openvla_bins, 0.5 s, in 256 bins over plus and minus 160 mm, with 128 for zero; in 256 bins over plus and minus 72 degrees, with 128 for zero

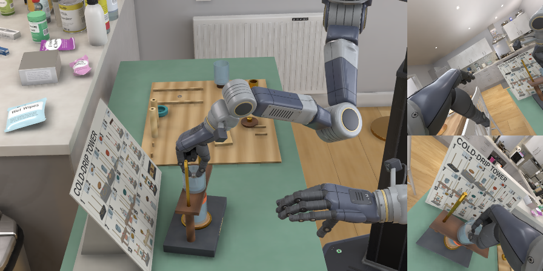R -26 91 1392, 4 85 53, -98 -7 17, 3, tips 15 33 124, 16 58 126, 7 45 64, -10 43 56, -22 41 51. L 190 160 1076, -69 53 49, 72 53 45, 96, tips 15 12 123, 21 -106 124, 4 -106 125, -13 -107 122, -28 -104 102. Base. Camera 1013, -3 -84 -54

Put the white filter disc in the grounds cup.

128 128 128 128 128 128 26 127 121 129 127 135 129 128 128 128 128 128 128 128 128 128 128 128 128 128 128 128 255 128 128 128 128 128 128 128 128 128 128 128 128 128 128 128 128 128 128
